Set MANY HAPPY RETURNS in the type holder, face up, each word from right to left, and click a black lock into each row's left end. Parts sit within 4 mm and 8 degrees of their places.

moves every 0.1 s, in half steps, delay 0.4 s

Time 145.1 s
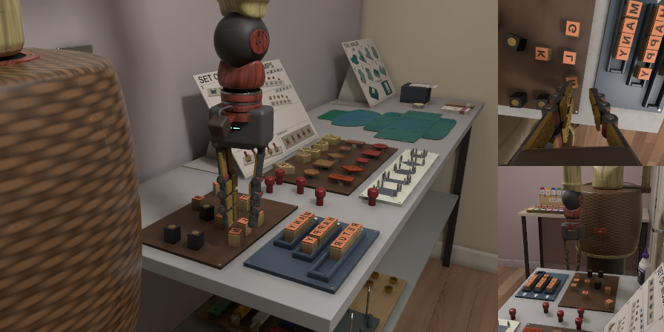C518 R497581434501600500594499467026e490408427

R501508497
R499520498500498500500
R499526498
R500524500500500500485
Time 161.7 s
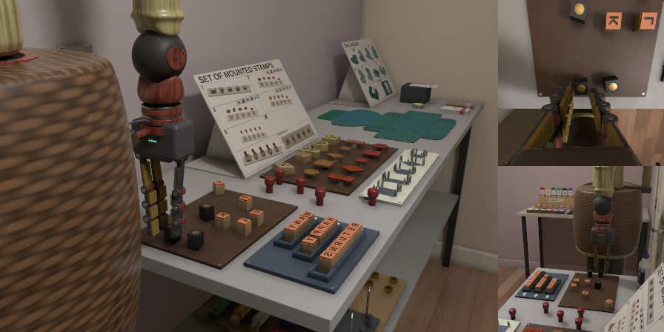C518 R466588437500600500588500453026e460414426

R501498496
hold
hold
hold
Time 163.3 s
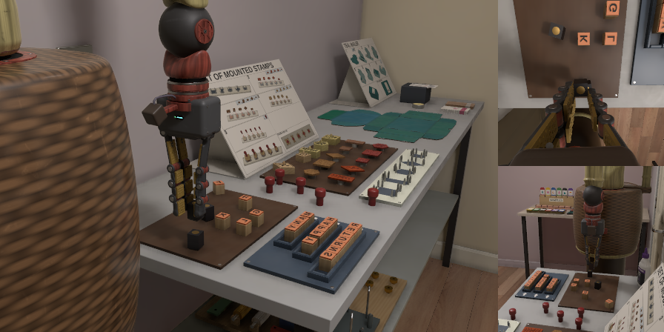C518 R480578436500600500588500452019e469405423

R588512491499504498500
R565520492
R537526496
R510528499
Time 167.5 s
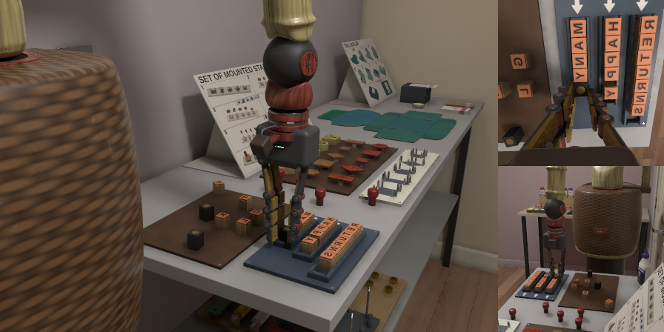C518 R516589434501600501586500449019e496417418

hold
R497496499
hold
R500494500
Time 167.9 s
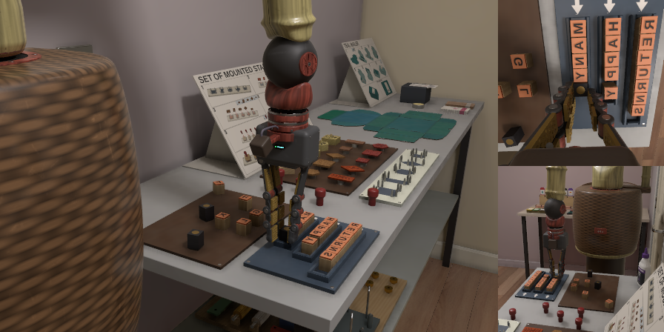C518 R516589434501600501586500449019e496417417

R500476500
R495458498
R475456496500498500500
R449466494500494500500
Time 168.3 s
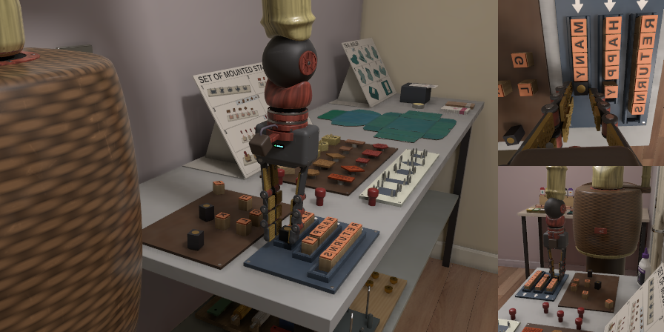C518 R516588434501600501586500449026e496417418

R423478493500492500500
R406486492500490500500
R397492491498488501500
R399496488498488501500
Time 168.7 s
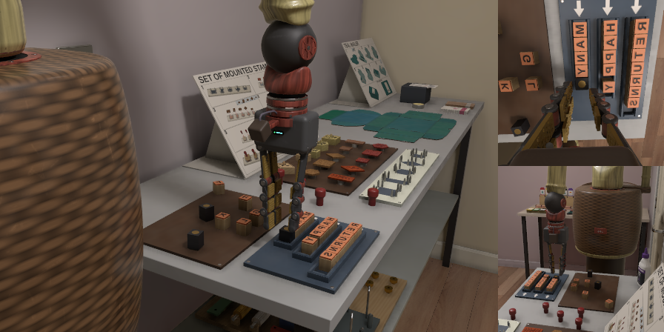C518 R515583434501600501586500449026e493411416

R408500490500488500500
R418504490500488500500
R442508492500490500500
R466510495500492500500
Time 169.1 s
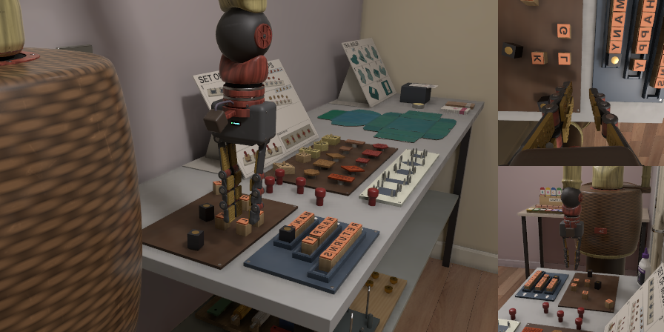C518 R496579432501600500590500456026e483407419

R486506496
hold
hold
hold
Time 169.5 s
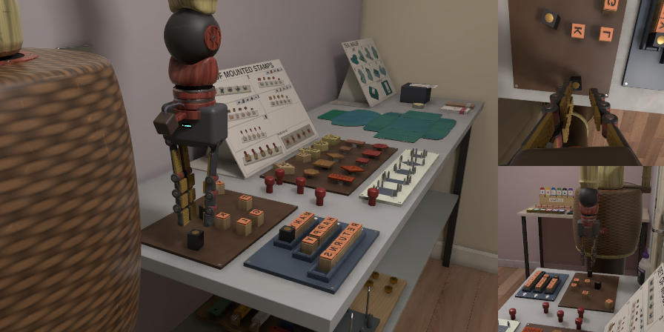C518 R479580431501600501593499464026e474407424

hold
R499510498
R499522498500502500500
R501530497
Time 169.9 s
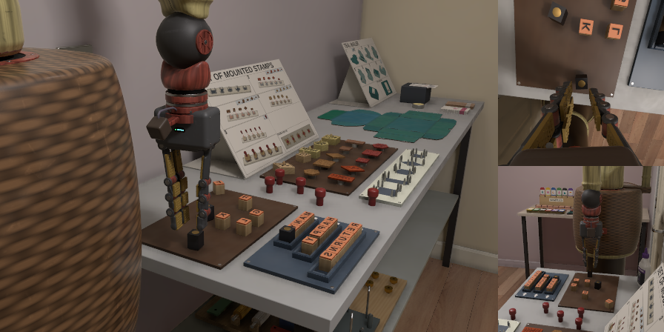C518 R477581431501600501594500465026e473408425

R502528499500500500483
R499522496
R499512496
hold
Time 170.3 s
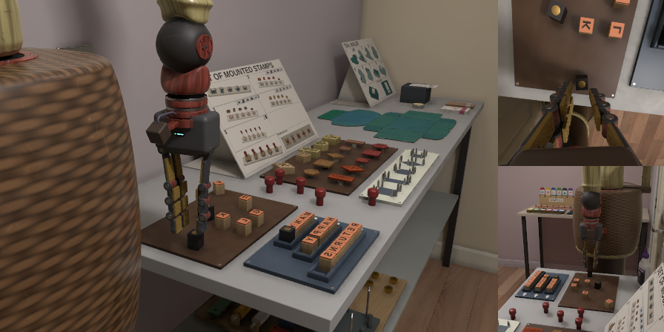C518 R477584431501600500594500465026e474410426

R501498497
hold
hold
hold
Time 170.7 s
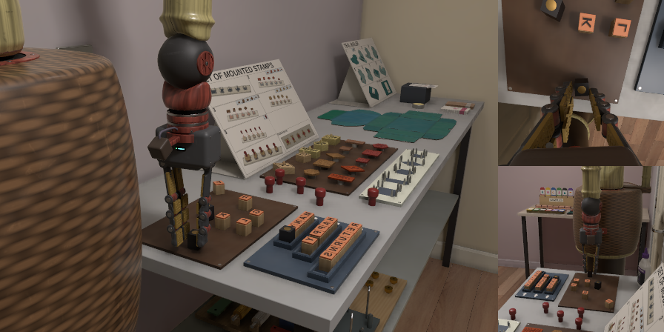C518 R477589431500600500594500465026e475415429

hold
hold
hold
hold
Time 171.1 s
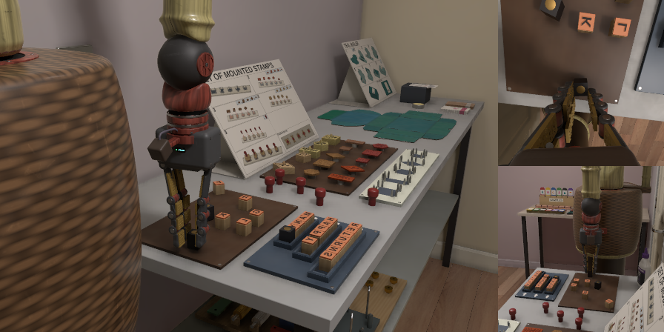C518 R477589431501600500594500465020e475415429

R501496496
hold
hold
hold
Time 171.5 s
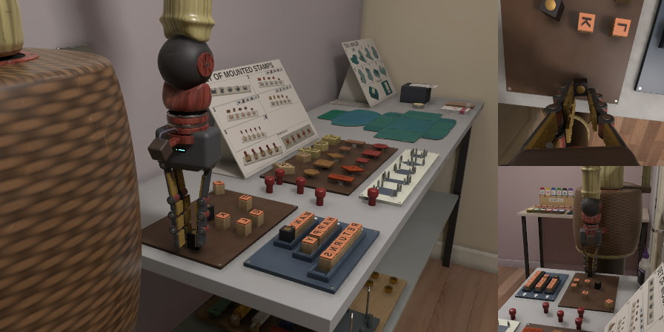C518 R477589431501600500594500465019e475415429

R499488498
R499474498
R499460498
R505452496
R525458492500502500500
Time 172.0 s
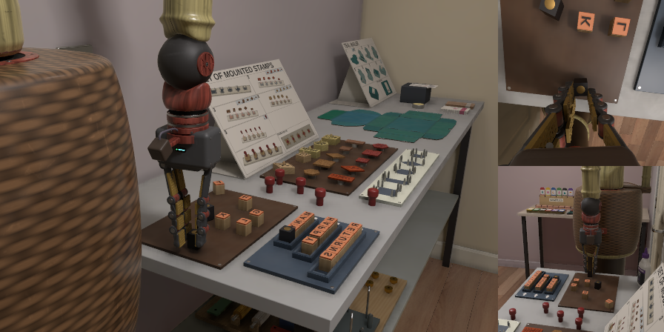C518 R477589431501600500594500465019e475415428

R550468487500506500500e526476464
R576482482501510502500
R594488478501510502500
R602494476500512500500
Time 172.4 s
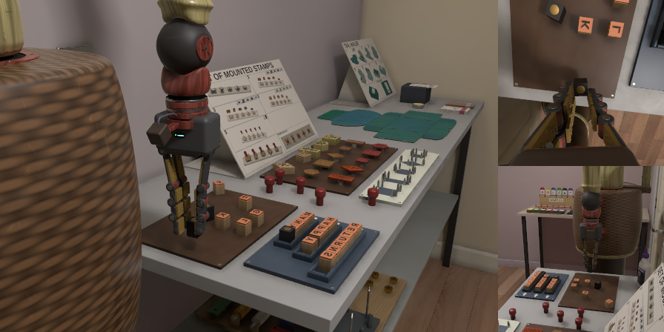C518 R477582430501600501594499465019e473408425

R603498473500512500500
R600504472500512500500
R595506476499512498500
R578512480499510498500
